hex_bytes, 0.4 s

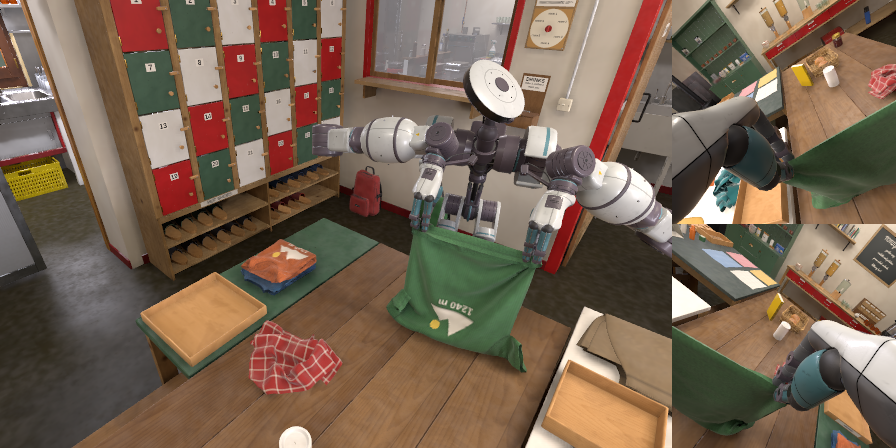R 259 547 939, -6 99 -10, -52 -12 -85, 0, tips 21 46 154, 32 63 155, 6 62 154. L 508 547 790, -6 99 -10, 51 12 85, 0, tips 21 -45 153, 30 -63 155, 6 -62 153. Base. Camera 902, 1 51 86, 100 -2 0

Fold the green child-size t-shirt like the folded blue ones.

7E55E25017C37FB7EEFFF800800800800800800800800800811A3850884B8017E2FFF800800800800800800800800800800800800
